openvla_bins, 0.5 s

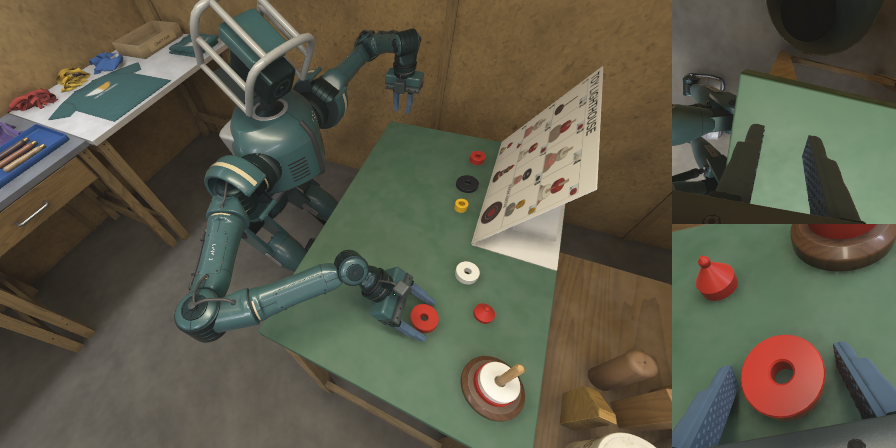R 193 206 683, 78 57 26, -38 76 -52, 76. L 224 -391 1045, 12 59 80, 88 31 -36, 32. Base. Camera 1506, -13 -60 -79

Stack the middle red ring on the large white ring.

128 128 128 128 128 128 162 128 128 128 128 128 128 74 128 128 128
